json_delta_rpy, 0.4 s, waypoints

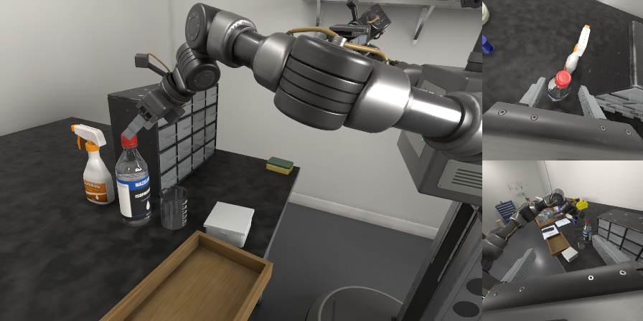R 404 -48 480, 40 88 -25, 91 -41 0, 110. L 767 357 266, 68 7 -73, 10 -99 0, 65. Camera 355 843 483, 28 -86 -42, -93 -35 8

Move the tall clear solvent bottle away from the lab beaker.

{"right": {"position": {"x": 0.4, "y": 0.1, "z": -0.1}}, "left": {"position": {"x": 31.8, "y": 1.9, "z": -31.6}, "rotation": {"roll": 0.0, "pitch": -0.1, "yaw": 0.0}}}
